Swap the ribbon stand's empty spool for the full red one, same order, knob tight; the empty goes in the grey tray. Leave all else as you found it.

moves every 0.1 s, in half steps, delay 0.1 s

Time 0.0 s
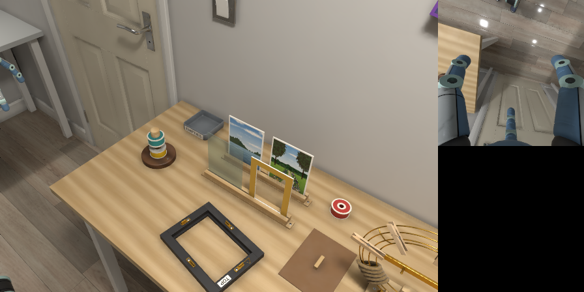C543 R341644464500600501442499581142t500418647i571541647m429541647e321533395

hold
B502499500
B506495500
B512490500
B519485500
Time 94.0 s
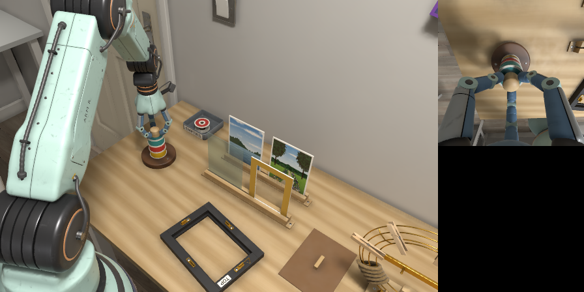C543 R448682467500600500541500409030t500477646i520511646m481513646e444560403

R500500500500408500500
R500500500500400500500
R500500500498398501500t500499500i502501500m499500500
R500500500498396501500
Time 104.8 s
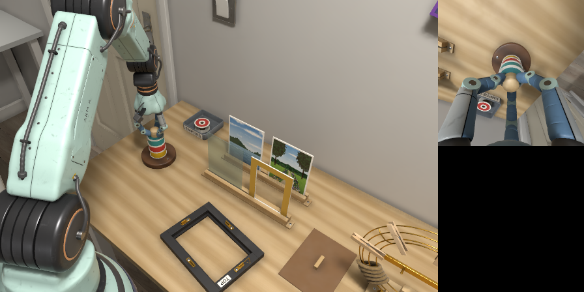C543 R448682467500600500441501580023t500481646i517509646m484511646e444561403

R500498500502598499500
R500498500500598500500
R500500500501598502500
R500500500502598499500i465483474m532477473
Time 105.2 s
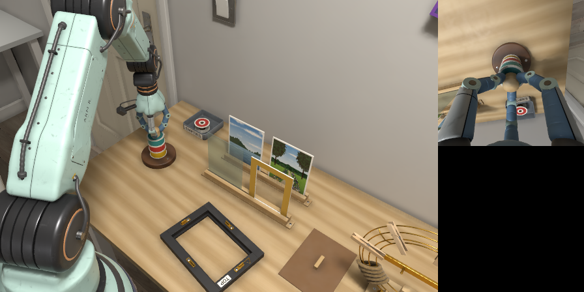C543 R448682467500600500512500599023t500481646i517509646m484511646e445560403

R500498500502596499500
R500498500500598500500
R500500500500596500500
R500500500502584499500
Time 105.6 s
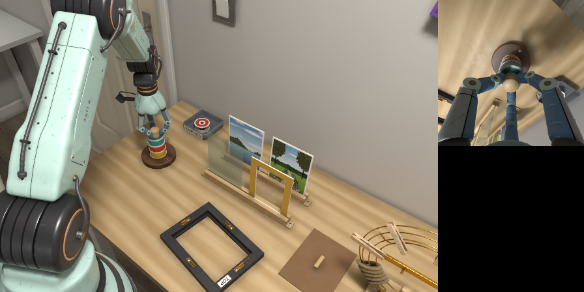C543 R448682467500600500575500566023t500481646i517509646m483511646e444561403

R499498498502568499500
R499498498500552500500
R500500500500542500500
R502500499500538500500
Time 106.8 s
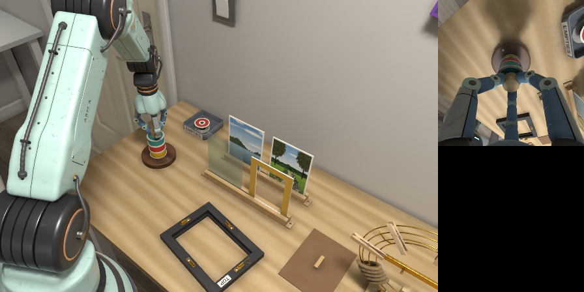C543 R448682467500600500598500481023t500481646i517508646m484512646e444561404

R499498498500512500500i463486473m530474473
R500500500500512500500
R500500500500498500500
R500500500500492500500
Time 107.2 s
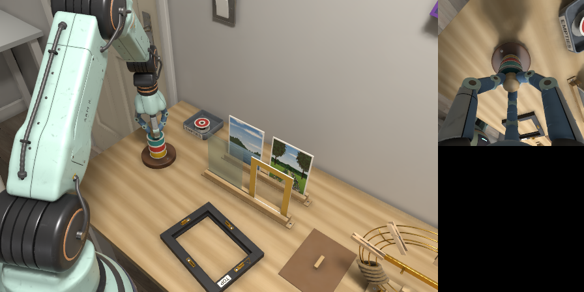C543 R448682467500600500597500477023t500481646i518508646m485512646e444561403

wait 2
Ri462487473m529472473
Rt500518491i475492486m520482486
R500500500500498500500t500503499i495498499m504497499
R500500500500496500500t500498500i501501500m499501500
R500500500500494500500t500496500i503502500m497502500
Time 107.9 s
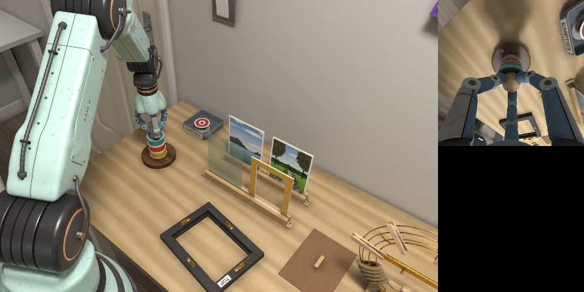C543 R448682467500600500598500480025t500480646i519509647m484513647e445560403

R500500500500494500500t500493499i506504499m493503499
Rt500479499i518512499m480509499
R500492500t500481500i517511500m482508500
R500478500t500488500i511508500m488505500
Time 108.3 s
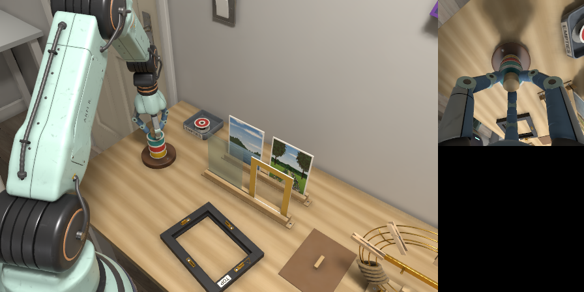C543 R448682467500600500599500483052t500465646i529516646m472518646e444560403

R499458498
R496436498
R491424495t500500501
R482424486
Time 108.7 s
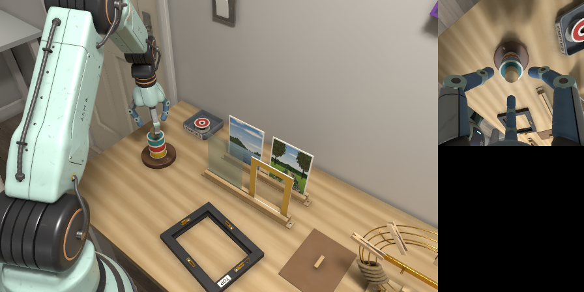C543 R447669466500600500599500483067t500458646i536521646m464521646e443553397

R475432481
R473446481
R474464482
R481478489
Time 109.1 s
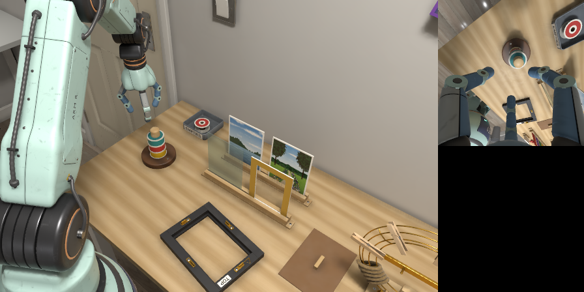C543 R442657462500600500599500483067t500458647i536521646m464521646e440546390

R490486493
hold
R499498498
R500500500
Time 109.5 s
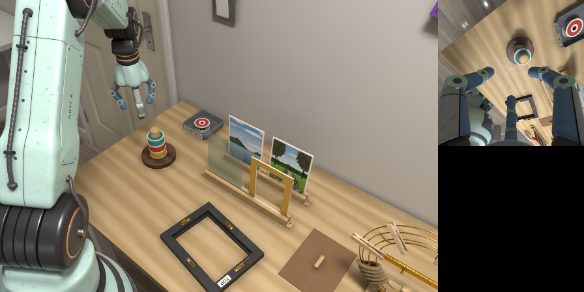C543 R440655461500600500599500483067t500459647i536521646m464521646e440545388

hold
hold
hold
hold
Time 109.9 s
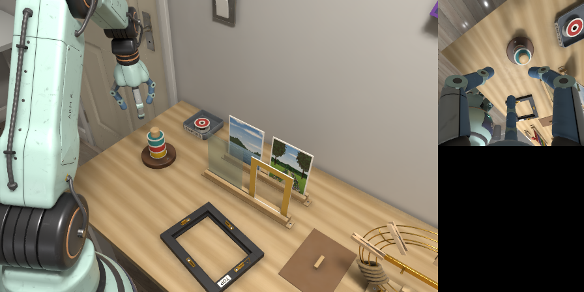C543 R440655461500600500599500483067t500459647i536521646m464521646e440545388

hold
hold
hold
hold
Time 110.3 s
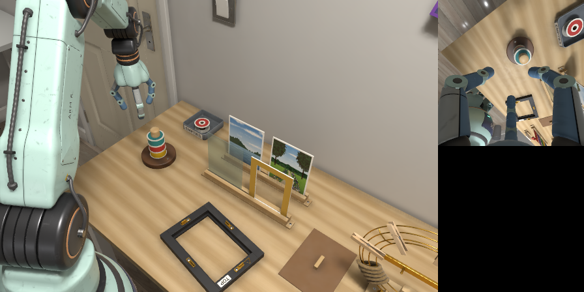C543 R440655461500600500599500483067t500459647i536521646m464521646e440545388

done
